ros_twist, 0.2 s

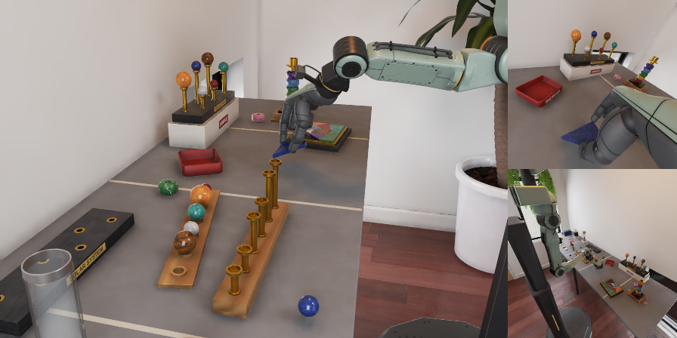R 516 -17 79, 25 15 -96, 45 -89 -2, 31, tips 20 21 149, 19 89 150, 8 54 76, -14 51 68. Base. Camera 431 1057 452, 14 -91 -38, -99 -16 0

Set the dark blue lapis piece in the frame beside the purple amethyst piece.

twist: {linear: {x: 0.016, y: -0.113, z: 0.021}, angular: {x: -0.03, y: 0.03, z: 0.76}}
gripper: {position: 0.016}
thumb: {thumb_x: 0.000, thumb_y: 0.000, thumb_z: 0.000}
index: {index_x: 0.000, index_y: 0.000, index_z: 0.000}
middle: {middle_x: 0.000, middle_y: 0.000, middle_z: 0.000}
ring: {ring_x: 0.000, ring_y: 0.000, ring_z: 0.000}
cmd_vel: {linear: {x: 0.000, y: 0.000}, angular: {z: 0.00}}
